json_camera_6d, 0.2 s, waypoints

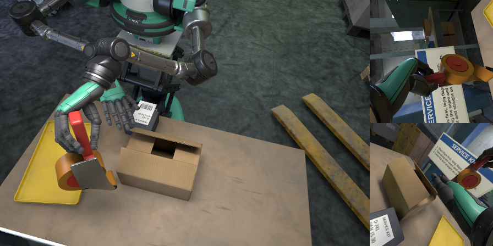R -212 -30 802, 9 78 62, 44 53 -73, 30, tips 55 104 74, 26 143 97, 4 154 102, -17 145 97, -40 123 85. L -219 52 505, 21 97 10, 91 -23 34, 16, tips 17 -30 124, 22 -61 125, 4 -61 125, -12 -55 121, -27 -57 109. Base. Camera 875, 8 -56 -83
{"right": {"position": [-0.212, -0.030, 0.802], "rotation": [0.894, -0.340, 0.292, 0.439, 0.527, -0.728], "gripper": 0.030, "thumb": [0.055, 0.104, 0.074], "index": [0.026, 0.143, 0.097], "middle": [0.004, 0.154, 0.102], "ring": [-0.017, 0.145, 0.097], "little": [-0.040, 0.123, 0.085]}, "left": {"position": [-0.219, 0.052, 0.505], "rotation": [-0.356, -0.024, 0.934, 0.911, -0.232, 0.341], "gripper": 0.016, "thumb": [0.017, -0.030, 0.124], "index": [0.022, -0.061, 0.125], "middle": [0.004, -0.061, 0.125], "ring": [-0.012, -0.055, 0.121], "little": [-0.027, -0.057, 0.109]}, "base": [0.000, 0.000, 0.000]}

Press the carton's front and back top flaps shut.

{"right": {"position": [-0.167, 0.000, 0.799], "rotation": [0.878, -0.395, 0.271, 0.450, 0.485, -0.750], "gripper": 0.029, "thumb": [0.055, 0.104, 0.075], "index": [0.026, 0.143, 0.097], "middle": [0.004, 0.153, 0.103], "ring": [-0.017, 0.145, 0.097], "little": [-0.039, 0.122, 0.086]}, "left": {"position": [-0.249, 0.032, 0.527], "rotation": [-0.246, -0.051, 0.968, 0.924, -0.313, 0.219], "gripper": 0.001, "thumb": [0.023, -0.071, 0.104], "index": [0.020, -0.039, 0.116], "middle": [0.004, -0.048, 0.119], "ring": [-0.011, -0.050, 0.119], "little": [-0.027, -0.056, 0.108]}, "base": [0.000, 0.000, 0.000]}
